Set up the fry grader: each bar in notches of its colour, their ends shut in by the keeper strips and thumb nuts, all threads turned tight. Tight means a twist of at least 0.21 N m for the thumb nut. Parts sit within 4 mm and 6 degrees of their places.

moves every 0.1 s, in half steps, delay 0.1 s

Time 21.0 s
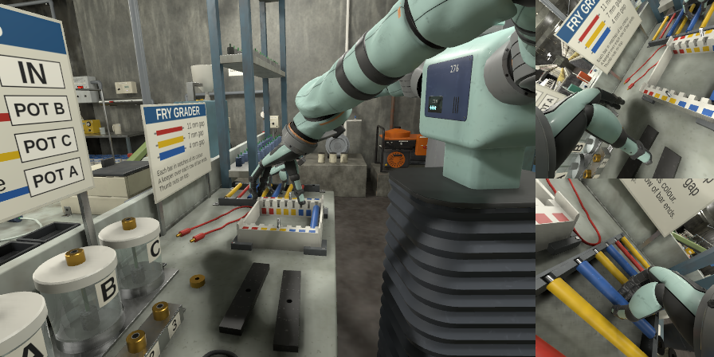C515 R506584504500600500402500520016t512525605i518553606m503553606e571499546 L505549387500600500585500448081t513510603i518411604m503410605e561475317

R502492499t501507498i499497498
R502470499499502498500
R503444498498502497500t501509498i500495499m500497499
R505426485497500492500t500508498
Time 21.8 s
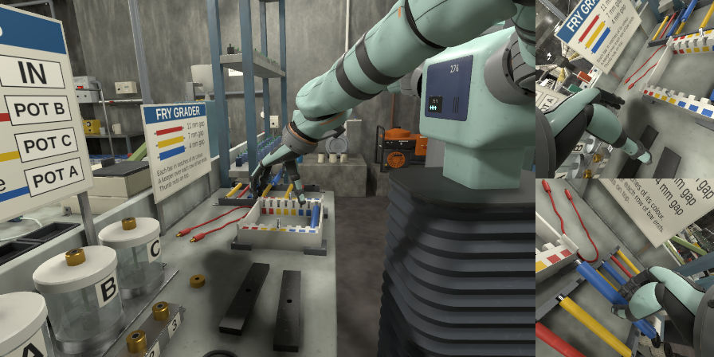C515 R508567496509600497403509521014t512526605i518552606m503553606e569488545 L505549387500600500585500448081t513510603i518411604m503410605e561475316

R523494399498500478500
R524498401495500477500
R525496403495498477500
R525496403495498477500
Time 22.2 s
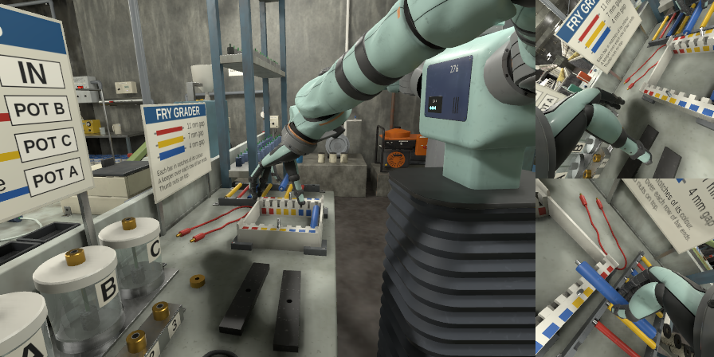C515 R514565474526596495406527520014t512526605i518552606m503553606e558488533 L505549387500600500585500448081t513510603i518411604m503410605e561475317

R524498404493500478500
R524498404493502478500
R524498404496500479500
R523506407496500479500
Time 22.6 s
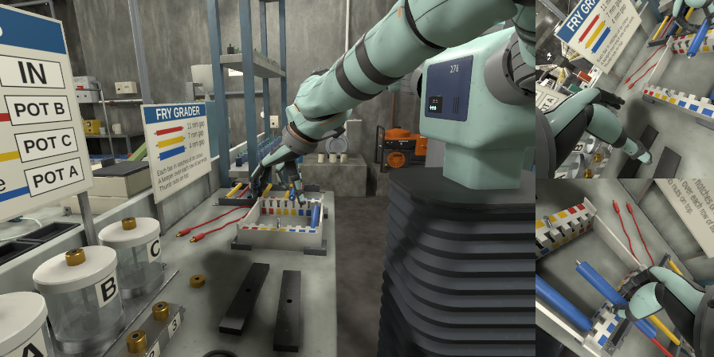C515 R519565453543590491412543519014t512526605i518552606m503553606e548489517 L505549387500600500585500448081t513510603i518411604m503410605e561475316

R521514418494500480500
R514528448496500486500
R507536481497500492500
R503524498
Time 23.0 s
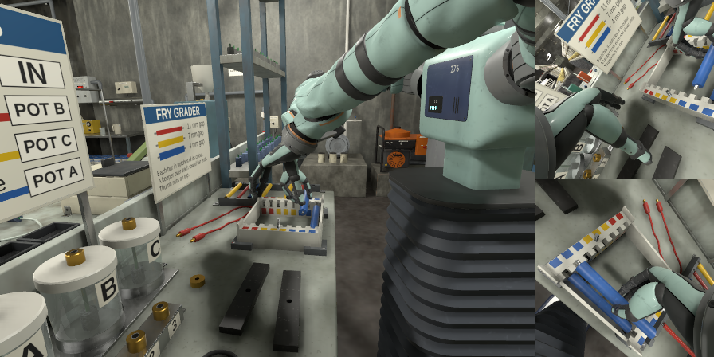C515 R524569435555583489419556517014t512526605i518552606m503553606e544494502 L505549386500600501585500448081t513510603i518411604m503410605e561475316

hold
hold
hold
hold
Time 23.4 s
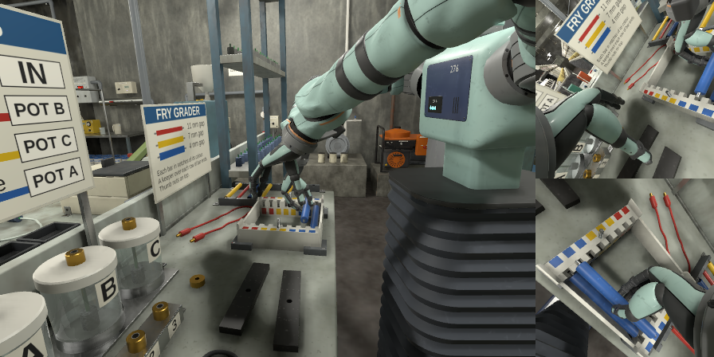C515 R524573434556582488420558517014t512526605i518552606m503553606e544496501 L505549387500600500585500448081t513510603i518411604m503410605e561475316

hold
R502496503
hold
hold
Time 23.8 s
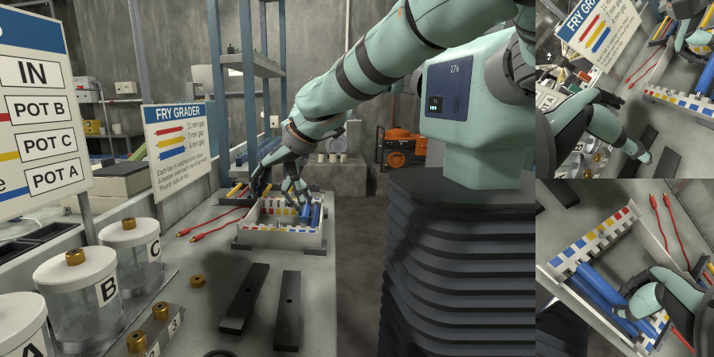C515 R524573434556582489420558517014t512526605i518552606m503553606e544496502 L505549386500600501585500448081t513510603i518411604m503410605e561475316

R502498503
hold
hold
R501508502
R499518503498502501500
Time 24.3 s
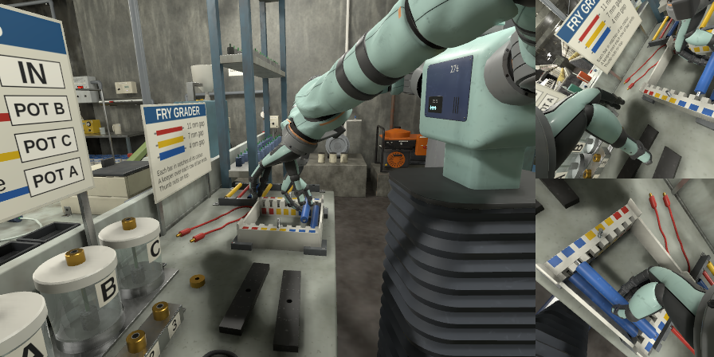C515 R524573435556582489420557517014t512526605i518552606m503553606e544496502 L505549387500600501585500448081t513510603i518411604m503410605e561475316

R501520502
R501520502
R501518502
R503516501
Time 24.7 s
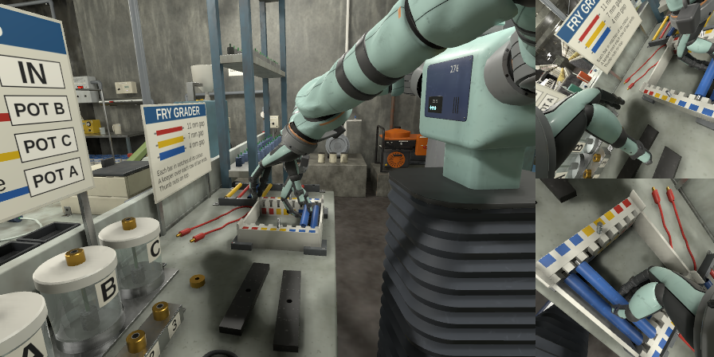C515 R524578435556582488420557517014t512526605i518552606m503553606e544500501 L505549387500600501585500448081t513510603i518411604m503410605e561475316

R503508501
hold
hold
Rt500503499i500497499m500498499
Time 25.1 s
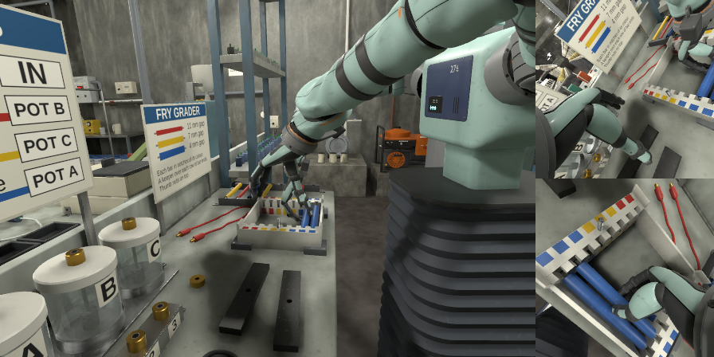C515 R524580435556582488420557517014t512526605i518552606m503553606e544502501 L505549387500600501585500448081t513510603i518411604m503410605e561475316

Rt501500500i500499500m500499500
Rt500499500i500501500m500501500
Rt500499500i500502500m500502500
Rt500498500i500503500m500503500
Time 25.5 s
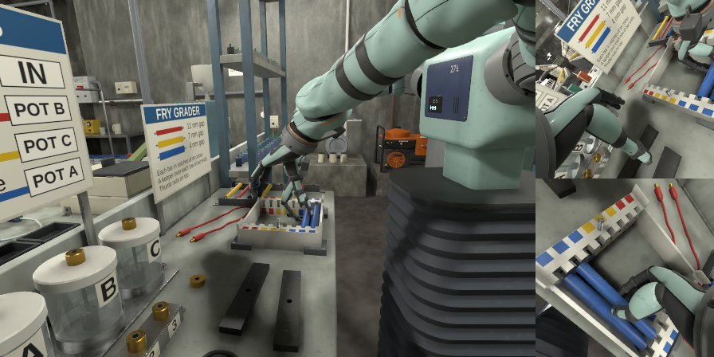C515 R524580435556582488420557517017t513524605i518554606m503554606e544502501 L505549387500600501585500448081t513510603i518411604m503410605e561475316

Rt500497500i500503500m500503500
Ri500504500m500504500
Rm500502500
Ri500502500
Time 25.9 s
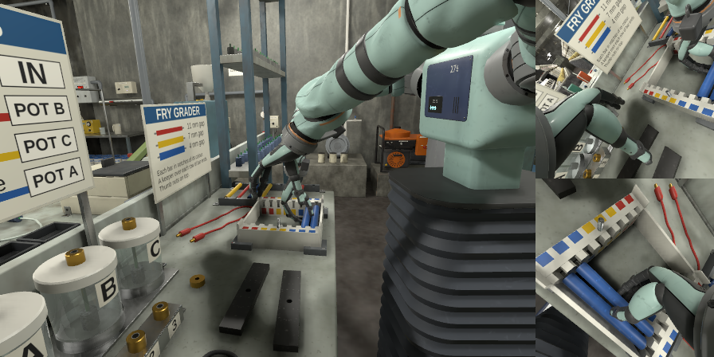C515 R524580435556582488420557517023t512521605i518557606m503558606e544501501 L505549387500600501585500448081t513510603i518411604m503410605e561475316

Ri500500499
Ri500499499m500499499
R501496502
R498482504
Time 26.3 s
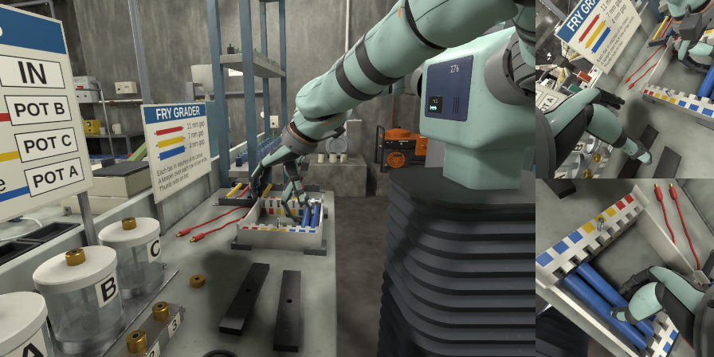C515 R524580435556582488420557517024t512521605i518558605m503557605e544501501 L505549387500600501585500448081t513510603i518411604m503410605e561475316

R493458504
R489438512500500504500
R487426525502500511500
R483440547504500514500
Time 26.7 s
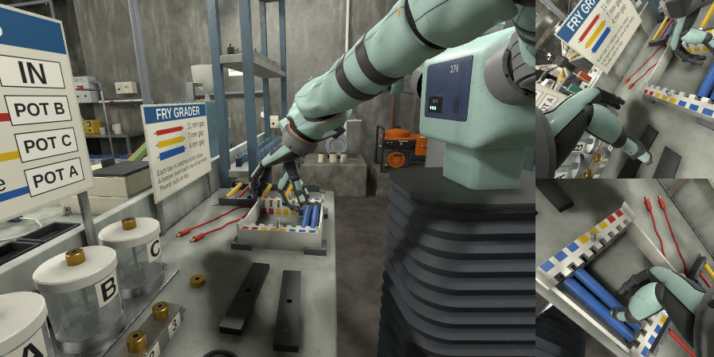C515 R521570437554584488418555518023t512521605i518558605m503557605e544496503 L505549386500600501585500448081t513510603i518411604m503410605e561475316

R471470573504498517500
R460490590505498518500
R459496595505500518500
R459496595505500518500
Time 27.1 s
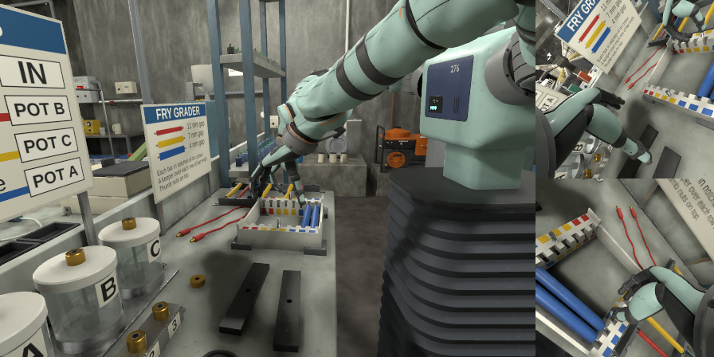C515 R513565453542590491412543519023t512521605i518558605m503557605e547489514 L505549387500600501585500448081t513510603i518411604m503410605e561475316

R460496593506500520500
R460496590506500520500
R461496592506498520500
R460498593504500521500
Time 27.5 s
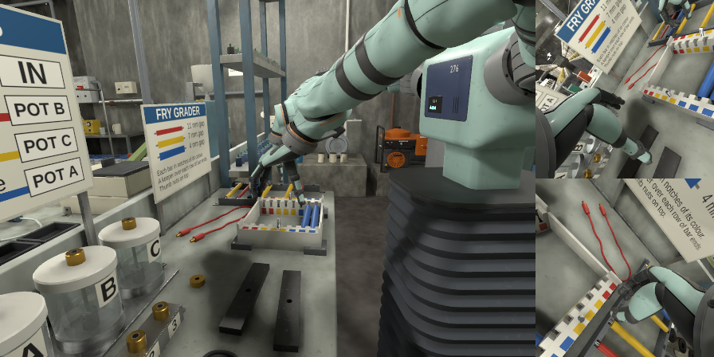C515 R503565474528596494406529520023t512521605i518558605m503557605e553489527 L505549387500600501585500448081t513510603i518411604m503410605e561475316

R460498593504500521500
R460498593506500520500
R460498590505500518500
R463508583505500518500e521510522
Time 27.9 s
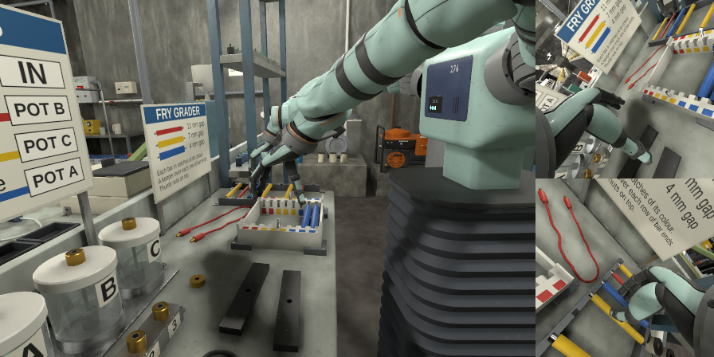C515 R493565494513599497403514520023t512521605i518558605m503557605e561490537 L505549387500600500585500448081t513510603i518411604m503410605e561475316

R470528572505500518500e513520513
R480542551503500515500
R491546523502500511500
R499536506
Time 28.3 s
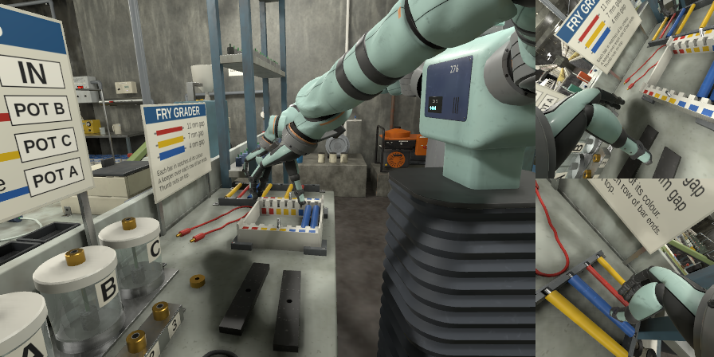C515 R486572508502600499402502520023t512521605i518558605m503557605e565494541 L505549387500600500585500448081t513510603i518411604m503410605e561475316

R503516498
hold
hold
hold
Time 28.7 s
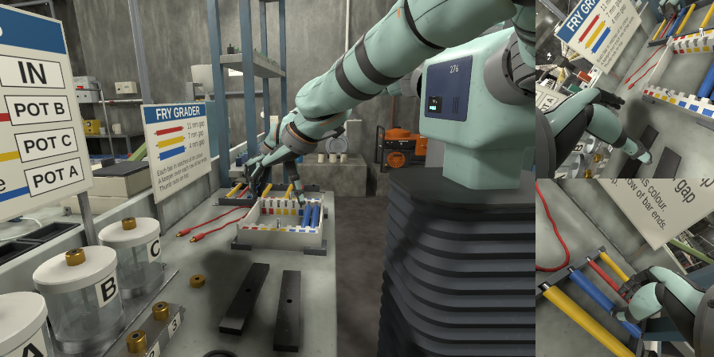C515 R486576508501600500402501520023t512521605i518558605m503557605e565498541 L505549387500600500585500448081t513510603i518411604m503410605e561475316

hold
hold
R502496499
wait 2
R502514496t500499500i500501500m500502500
R502530496499500503500
R503532498
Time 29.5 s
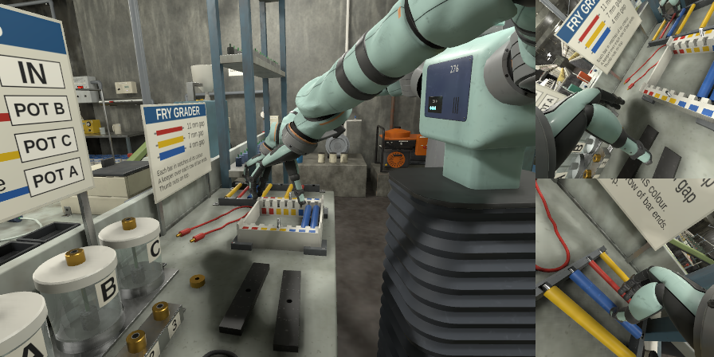C515 R486576508501600500402501520023t512521605i518558605m503557605e564499540 L505549387500600500585500448081t513510603i518411604m503410605e561475316

R503526501
R503514501
hold
hold
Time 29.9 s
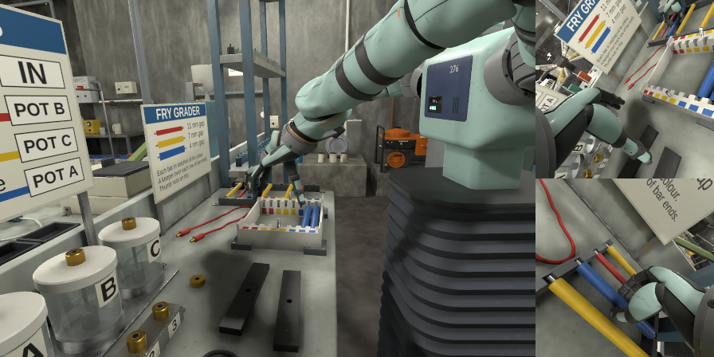C515 R486584508500600500402500520026t512520605i518558605m503559605e564503539 L505549387500600500585500448081t513510603i518411604m503410605e561475316

hold
Rt500506500i500495500m500496500
hold
Rt500506500i500495500m500495500
Rt500505500i500494500m500495500
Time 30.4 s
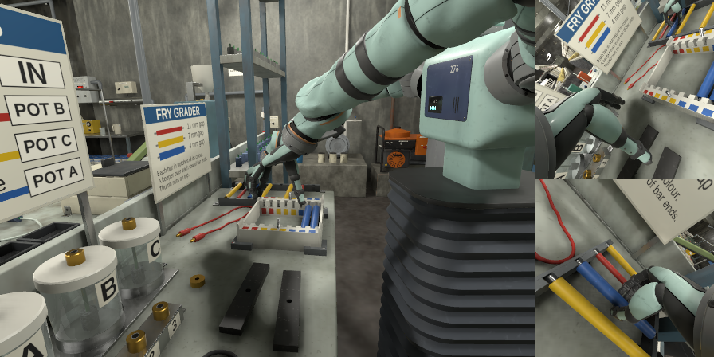C515 R486583508500600500402500520019t512524605i518555605m503556605e564503539 L505549387500600500585500448081t513510603i518411604m503410605e561475316

Rt500501500i500499500m500495500
Rt500502499i500498499m501500500
Rt501507498i499496499m501500500
Rt501508498m500500499
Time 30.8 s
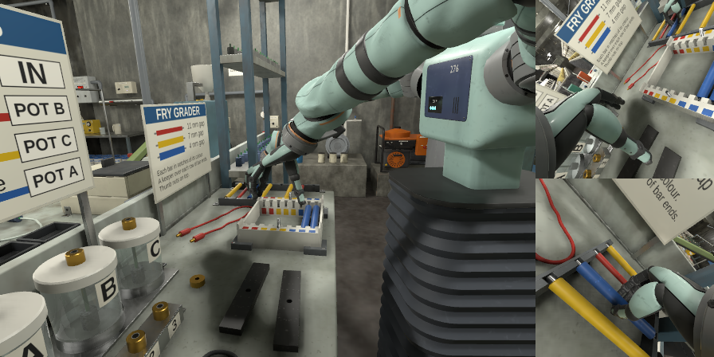C515 R486583508500600500402500520016t512524605i518553606m503553606e564503539 L505549387500600500585500448081t513510603i518411604m503410605e561475316

R502484499
R502460499501500497500m500498499
R506436494498500494500i500495498
R510422482499500491500
